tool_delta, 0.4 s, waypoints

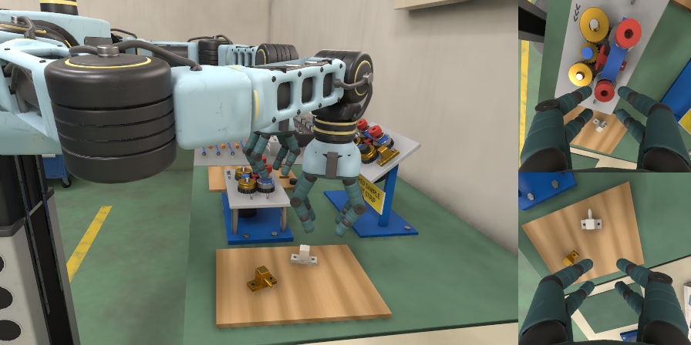R 113 256 493, 1 100 1, 98 0 -20, 31, tips 19 -23 131, 19 24 131, -19 23 131, -19 -23 131. L 33 249 715, -1 100 0, 87 1 48, 34, tips 19 25 131, 19 -25 131, -19 -25 131, -19 25 131. Base. Camera 392, 1 34 94, 100 -3 0

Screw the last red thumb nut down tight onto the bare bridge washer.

R500499500501499499499t500499500i500500501m500500500r500500500 L510516500500500380500t500500500i500500500m500500500r500500500 B500500500
